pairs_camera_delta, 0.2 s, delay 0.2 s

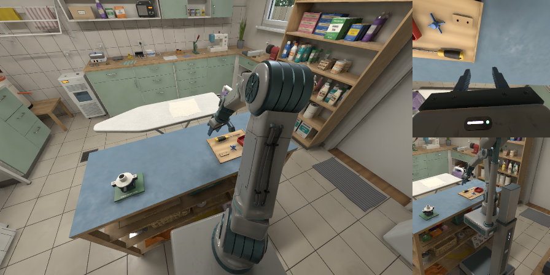R 42 -33 798, -25 51 82, -78 39 -48, 50. Base. Head -18 44. Camera 707, 0 -72 -70

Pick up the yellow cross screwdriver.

position x=+10 y=-4 z=+39 rotation rx=+3.6 ry=+0.2 rz=-32.6 | base forward=+0 left=+0 turn_left=+0.0
